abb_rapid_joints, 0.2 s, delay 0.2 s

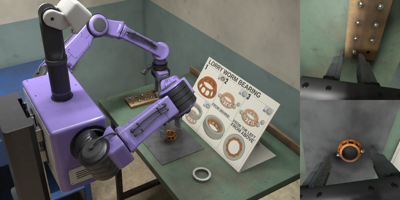R joints 114 0 53 82 104 71 -63, 488 42 903, 0 0 -100, 95 32 0, 87. L joints 125 22 15 75 -12 -65 20, 595 315 911, -1 -1 -100, 12 99 -1, 32. Torso joints 744. Base. Camera -204 -1033 1911, 40 73 -56, 87 -49 -1
T_ROB_R: MoveAbsJ [114.3,-0.3,53.0,82.5,103.9,71.4,-63.1], vmax, fine, tool0;
T_ROB_R: g_MoveTo 87.0;
T_ROB_L: MoveAbsJ [125.0,21.6,14.6,75.0,-12.2,-64.7,19.7], vmax, fine, tool0;
T_ROB_L: g_MoveTo 32.3;
Set_torso [743.9];
Set_base [0.0,0.0,0.0];

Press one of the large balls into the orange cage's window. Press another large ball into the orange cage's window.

T_ROB_R: MoveAbsJ [113.2,-1.4,52.9,81.2,103.5,70.6,-62.5], vmax, fine, tool0;
T_ROB_L: MoveAbsJ [123.3,21.8,14.4,73.0,-12.6,-64.3,18.5], vmax, fine, tool0;
Set_base [0.1,0.0,0.0];
